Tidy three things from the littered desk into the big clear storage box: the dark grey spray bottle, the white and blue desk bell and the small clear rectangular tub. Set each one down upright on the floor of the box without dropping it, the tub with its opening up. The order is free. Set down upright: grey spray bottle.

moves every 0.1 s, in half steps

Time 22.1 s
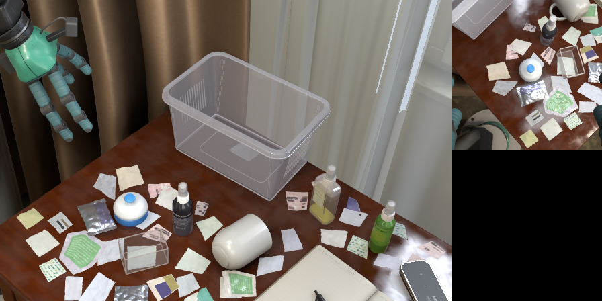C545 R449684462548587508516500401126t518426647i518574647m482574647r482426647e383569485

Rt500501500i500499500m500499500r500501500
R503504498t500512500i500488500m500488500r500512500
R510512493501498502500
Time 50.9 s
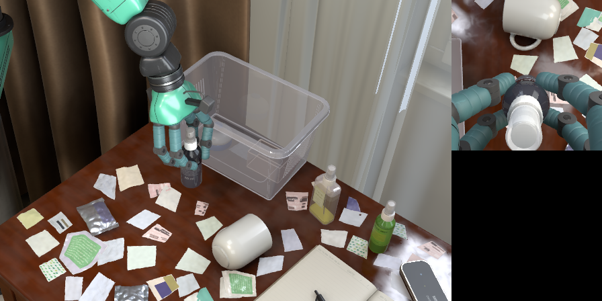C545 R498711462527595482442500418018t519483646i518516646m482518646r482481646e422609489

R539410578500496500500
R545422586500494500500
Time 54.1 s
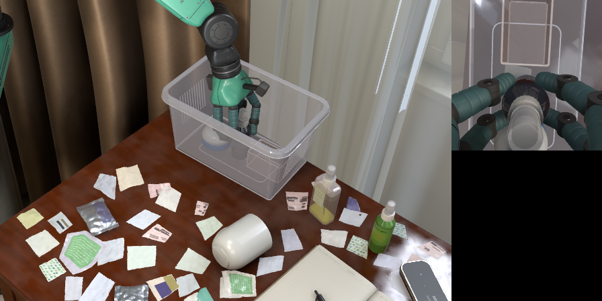C545 R522740507525596485448500415017t519483646i518515646m482518646r482481646e444638513

hold
Rt500503499i501494498m501494498r501507498
R500500500t501500500i500500501m500500501r500501500
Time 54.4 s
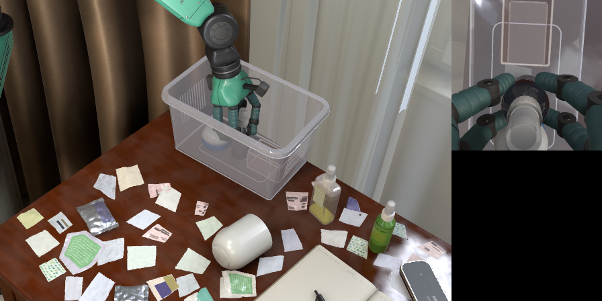C545 R522740507525596486448500415017t518482646i518516646m482518645r482481646e444638513

Rt500498500i500502500m500502500r500498500
R500498500t500496500i500504500m500504500r500496500
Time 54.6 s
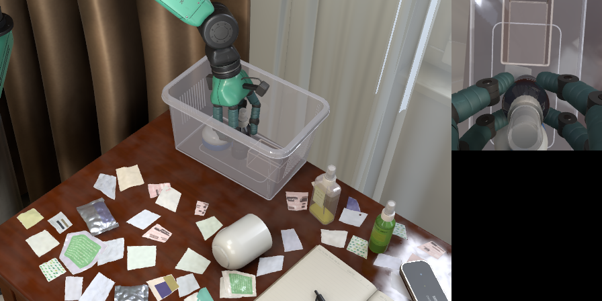C545 R522740507525596486448500415020t519481646i518517647m482519646r482479646e444638513

R500490500t499489500i500514499m500511500r500490500
R500478500t500487500i500517499m500513500r500487500
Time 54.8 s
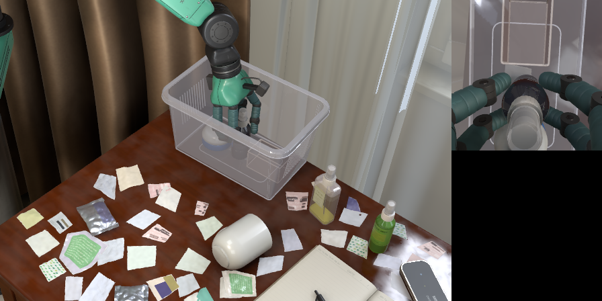C545 R522740507524596485448500415028t519477646i518521647m482523646r482476646e444638513

R499454498500498500500t500492500i500511500m500509500r500492500
R497432500499494498500m500504500r500497500
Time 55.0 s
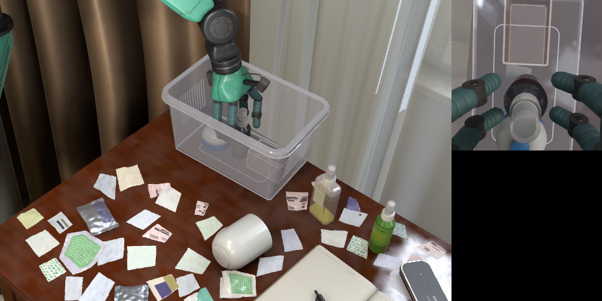C545 R522737507525596486448500414047t519469646i518531646m482531646r482468646e443636513

R493408500497488492500t500500501i500500501
R490392503494482489500i500499500
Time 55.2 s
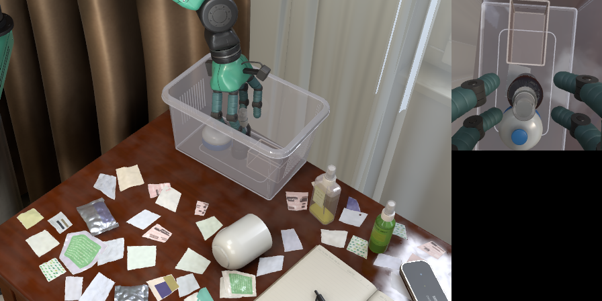C545 R522728507527595486451501413047t519469646i518532647m482531646r482468646e440630512

R487384502493478488500
R487384502493476488500
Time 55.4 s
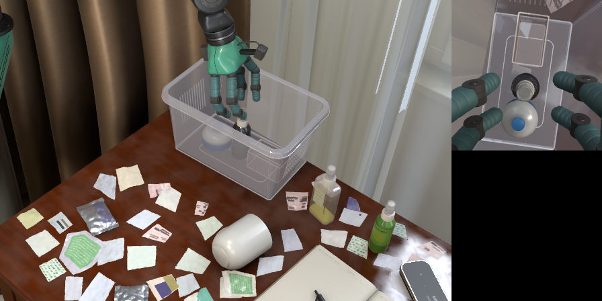C545 R521717507532594486457500410047t519469647i518531647m482531646r482468646e435622512

R487392502496478488500
R490400503497480490500
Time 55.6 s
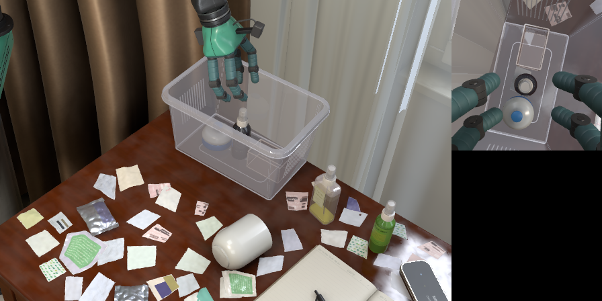C545 R519707507537592486464501407046t519469647i518531646m482531646r482468646e429614512

R491416502497484492500
R493434500496488495500
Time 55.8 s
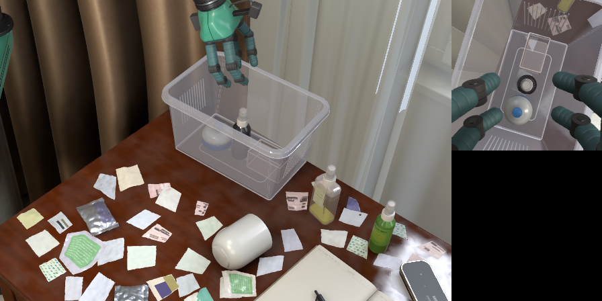C545 R519698508540591488470501405046t519469647i518531646m482531646r482468646e425609512

R493456500498494497500
R496470501
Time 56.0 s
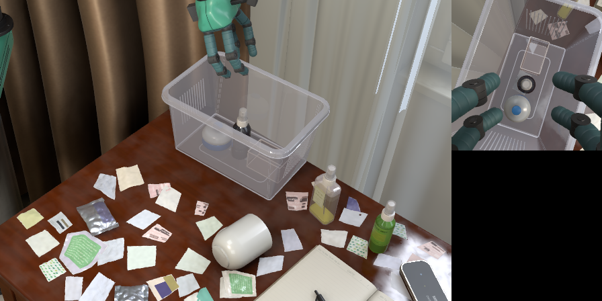C545 R518693508542590488472500404046t519469647i518531646m482531646r482468646e422607512

hold
hold
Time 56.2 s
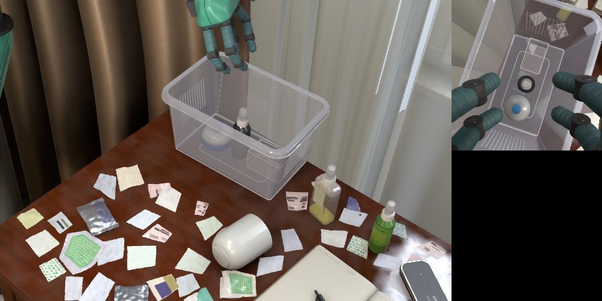C545 R518691508542590488472500404046t519469647i518531646m482531646r482468646e422606512

hold
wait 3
R500500500500498500500
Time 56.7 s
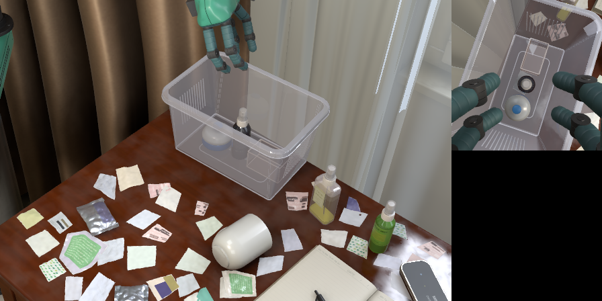C545 R518691508542590488472500404046t519469647i518531646m482531646r482468646e422606512

hold
hold
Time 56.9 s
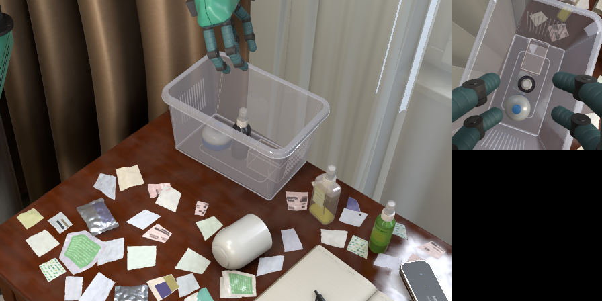C545 R518691508542590488473500404046t519469647i518531646m482531646r482468646e422606511

hold
hold
